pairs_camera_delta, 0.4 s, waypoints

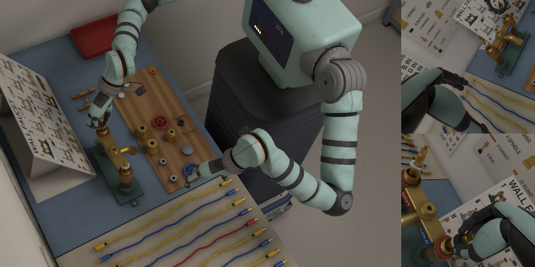R -283 -30 1479, -11 49 86, -64 63 -44, 15, tips 12 22 105, 20 49 105, 5 49 105. L 16 122 1346, -9 51 86, 98 -10 17, 81, tips 13 10 103, 18 -89 104, 3 -90 105. Base. Camera 1458, 9 -51 -86

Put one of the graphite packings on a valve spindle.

R: position x=+0 y=+0 z=+0 grip=+3 thumb thumb_x=+0 thumb_y=-2 thumb_z=+0 index index_x=+0 index_y=+1 index_z=+0 middle middle_x=+0 middle_y=+1 middle_z=+0 | L: position x=+0 y=+0 z=+0 rotation rx=+0.0 ry=+0.3 rz=+0.2 | base forward=+0 left=+0 turn_left=+0.0
